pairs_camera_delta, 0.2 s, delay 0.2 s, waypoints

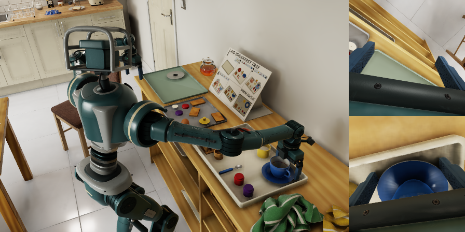R 490 226 1338, 7 83 55, 37 49 -79, 110. L -232 -238 1784, 7 84 54, -72 -33 60, 110. Base. Camera 976, -6 -84 -55

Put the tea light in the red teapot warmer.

R: position x=+2 y=-1 z=+1 rotation rx=-0.2 ry=+0.9 rz=+0.0 | L: position x=+0 y=+0 z=+0 rotation rx=-0.6 ry=+0.2 rz=-0.2 | base forward=+0 left=+0 turn_left=+0.0
